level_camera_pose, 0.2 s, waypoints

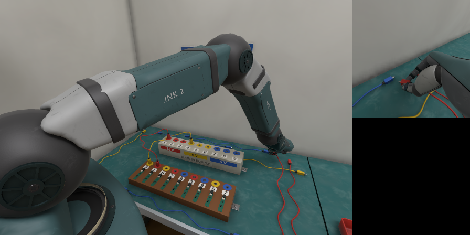R 403 463 637, -1 85 53, 100 0 3, 1, tips 16 35 124, 16 57 126, 7 44 64. Base. Camera 508, -2 39 92, 100 6 0
R601616409499585553600500503001t500500500i500500500m500500500 B500500500

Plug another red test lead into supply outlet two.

R600613409499585553600500503000t501509498i501491497m500500501
